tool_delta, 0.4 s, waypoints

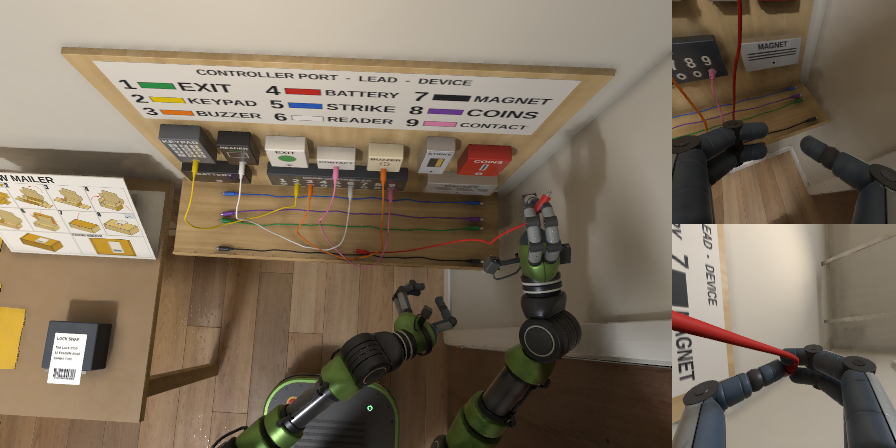R 273 690 187, -27 -77 57, -7 -58 -81, 0, tips 0 -7 126, 12 5 129, -12 12 131. L 183 1086 92, 38 54 75, 88 3 -47, 30, tips 0 24 129, 12 -23 130, -12 -23 130. Base. Camera 1268, -2 98 22, 100 2 0

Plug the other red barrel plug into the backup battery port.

R491522526498502500500t500511494i500494495m500487492 L499523505498501498500t500500500i500500500m500500500 B500500500
